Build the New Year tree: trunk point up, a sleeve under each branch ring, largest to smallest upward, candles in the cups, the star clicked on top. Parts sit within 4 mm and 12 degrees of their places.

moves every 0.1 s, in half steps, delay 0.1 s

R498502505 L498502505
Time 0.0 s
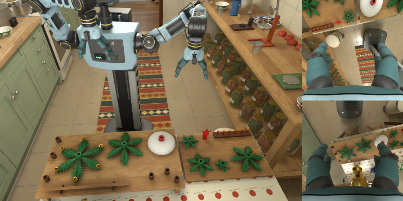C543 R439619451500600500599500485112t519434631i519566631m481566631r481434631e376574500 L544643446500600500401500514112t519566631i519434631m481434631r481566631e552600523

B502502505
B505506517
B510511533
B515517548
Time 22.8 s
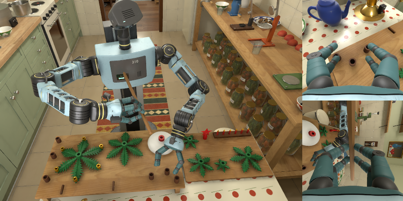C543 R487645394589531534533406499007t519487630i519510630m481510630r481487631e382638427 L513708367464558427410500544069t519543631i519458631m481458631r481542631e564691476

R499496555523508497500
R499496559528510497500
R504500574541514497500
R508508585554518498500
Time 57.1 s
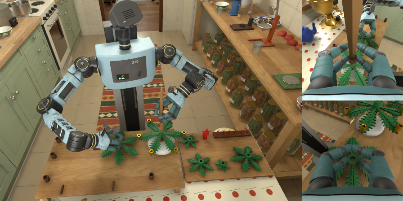C543 R457706403569557545555500416000t519493626i519503625m481517630r481483630e370683436 L508676409431555454445501584016t519516631i519484631m481484631r481517631e578686491

R490412502m500500502r500500502e499466488 L501564503r500490497
R499432502 L501542503
R501462503t500497501i500506502 L501522503
R499482502i500502501m500497500r500503500
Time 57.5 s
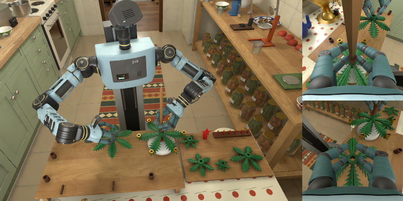C543 R453691402569558545555500416019t519482631i519517630m481520632r481481632e368677436 L508689409431555454445501584016t519516631i519484631m481483631r481516631e578690497

Rt500501500i500500501
Rm500496499r500504499 Lm500510498
hold
Rt500501500i500499500m500496498r500504498
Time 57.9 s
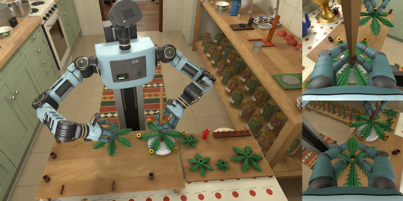C543 R453689402568557545555500416020t519482631i519518631m481519632r481481632e368676435 L508691409431556454445501584016t519516631i519484631m481483631r481516631e578691497

Rm500495498r500505498 Lm500510497
hold
Rm500495498r500505498 Lm500510496
hold
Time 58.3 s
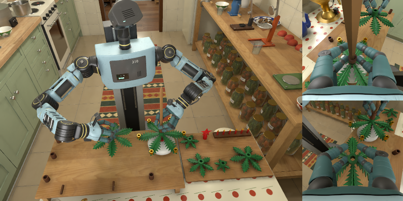C543 R453689402569557545555500416019t519483631i519518631m481519632r481481632e368676435 L508691409431556454445501584016t519516631i519484631m481484632r481516631e578691497

Rm500494498
Rm500494498r500506498 Lm500510496
R501496503 Lt500506500i500494500m500504496r500495497
R502482505 Lt500517500i500482500m500491498r500509499
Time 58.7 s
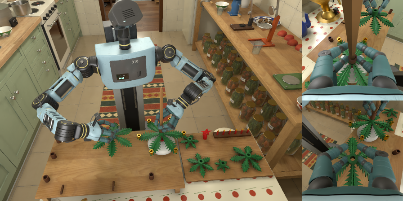C543 R453689402569557545555500416019t519483631i519518631m481519631r481481631e368676435 L508691409431556454445501584016t519516631i519484631m481484632r481517631e578691497

R504460511m500493498 L499498502t500527500i500472500m500476499r500524499
R506428516r500507498 Lm500471499r500529499
R511400520 L501496503m500478500r500522500
R513374526m500493497 L506484505m500489500r500511500
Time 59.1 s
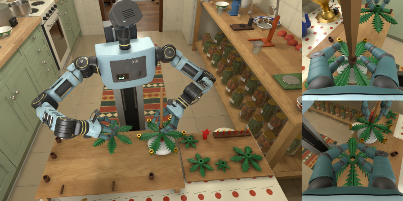C543 R454681404569557545555500416019t519483631i519518631m481519631r481481631e369673434 L508691409431556454445501584066t519541631i519460632m481462630r481538631e578691497

R515358529 L515472511
R516348532m500492497r500508497 L540470527500498500500m500499501
R520346533e538434469 L568478538500496500500
R530346531 L600496532500486500500
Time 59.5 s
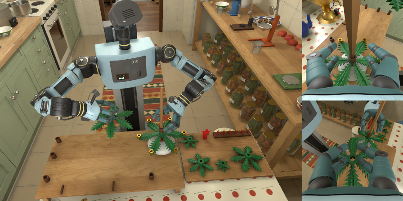C543 R456659408568558545555500416019t519483631i519518631m481518631r481481631e373667430 L511687411431556454445501583072t519544631i519456631m481456630r481544631e579689499

R545350527m500492498 L620514515500476500500
R567362517r500509497 L635528493500466500500
R590376510 L640538478502460501500
R613398499m500491498 L641542470503456499500e514468552
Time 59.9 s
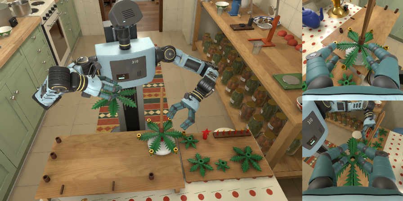C543 R463633412568558545555500416019t519483631i519518631m481518631r481482631e384653424 L531688414437555445435501576072t519544631i519456631m481455631r481544631e585683513

R631418492 L641544470501454498500
R644442484 L643544471501454498500
R647464481r500509497 L643544471501454498500
R635496484m500490497r500510497 L644544469501452498500
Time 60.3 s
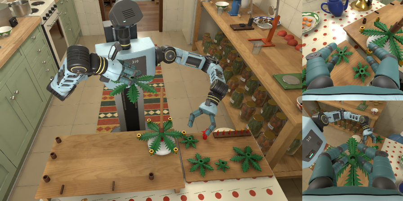C543 R485616411568558546556501417019t519483631i519518631m481518632r481482631e407638423 L557696408454556431417500556072t519544631i519456631m481455631r481544631e587678521

R612522492 L644544469501452498500
R575536499 L642544468501452498500
R542538504 L639542469501452498500
R516528503 L638544468501452498500
